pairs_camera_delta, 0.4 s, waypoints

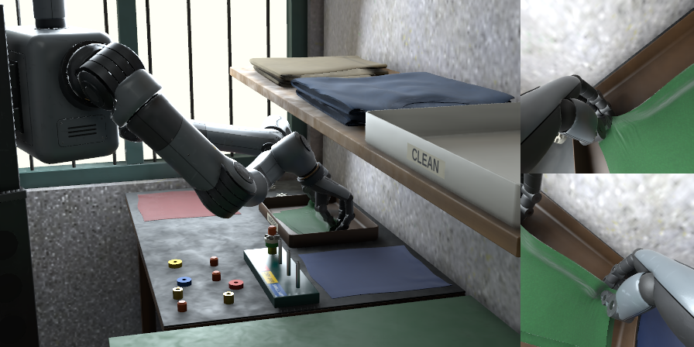R 172 124 1891, 1 97 26, 97 -7 25, 0, tips 19 50 117, 25 62 125, 6 60 126, -13 51 121. L 143 79 2069, 1 97 26, -97 7 -24, 0, tips 18 -54 117, 25 -62 124, 6 -62 123, -14 -57 121. Base. Camera 633, -1 -97 -26

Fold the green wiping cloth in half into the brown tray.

R: position x=+0 y=+0 z=+0 grip=+14 thumb thumb_x=-1 thumb_y=-25 thumb_z=+6 index index_x=+1 index_y=+10 index_z=-1 middle middle_x=+0 middle_y=+12 middle_z=-1 ring ring_x=-2 ring_y=+22 ring_z=+1 | L: position x=+1 y=+0 z=+1 rotation rx=+0.1 ry=+0.0 rz=+0.0 grip=+15 thumb thumb_x=-1 thumb_y=+28 thumb_z=+5 index index_x=+1 index_y=-10 index_z=+0 middle middle_x=+0 middle_y=-14 middle_z=+1 ring ring_x=-2 ring_y=-17 ring_z=+0 | base forward=+0 left=+0 turn_left=+0.0
